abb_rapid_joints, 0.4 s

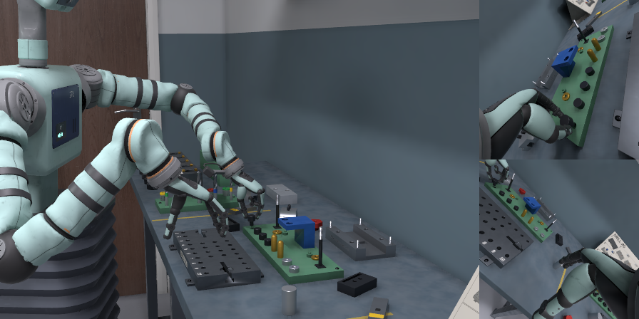R joints 15 38 12 125 87 -121 47, 423 -323 157, 0 -1 -100, 96 26 0, 81, tips 13 -10 103, 18 89 104, 3 90 105. L joints 72 50 -85 103 57 -65 93, 517 118 56, 0 0 -100, -98 20 0, 6, tips 13 -26 104, 13 -53 105, 5 -37 58. Torso joints 312. Base. Camera 550 -1332 500, -4 98 -20, 100 4 -1
T_ROB_R: MoveAbsJ [15.5,37.6,11.6,125.3,87.2,-121.0,46.8], vmax, fine, tool0;
T_ROB_R: g_MoveTo 80.6;
T_ROB_R: Set_thumb [12.7,-10.4,103.3];
T_ROB_R: Set_index [17.8,89.0,104.3];
T_ROB_R: Set_middle [3.4,89.6,105.3];
T_ROB_L: MoveAbsJ [72.2,50.1,-85.2,102.8,56.9,-65.3,93.5], vmax, fine, tool0;
T_ROB_L: g_MoveTo 6.4;
T_ROB_L: Set_thumb [12.8,-25.9,104.4];
T_ROB_L: Set_index [13.4,-53.3,105.0];
T_ROB_L: Set_middle [5.4,-36.6,57.8];
Set_torso [311.9];
Set_base [0.0,0.0,0.0];

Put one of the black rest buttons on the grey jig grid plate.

T_ROB_R: MoveAbsJ [15.6,37.8,11.6,125.2,87.4,-121.0,46.9], vmax, fine, tool0;
T_ROB_R: Set_thumb [12.6,-10.3,103.3];
T_ROB_L: MoveAbsJ [76.7,44.6,-85.4,109.1,61.2,-77.6,105.4], vmax, fine, tool0;
T_ROB_L: g_MoveTo 0.0;
T_ROB_L: Set_thumb [13.8,-36.0,101.4];
T_ROB_L: Set_index [14.3,-43.7,101.9];
T_ROB_L: Set_middle [5.4,-36.6,54.5];
Set_torso [311.0];
Set_base [0.2,0.0,0.0];
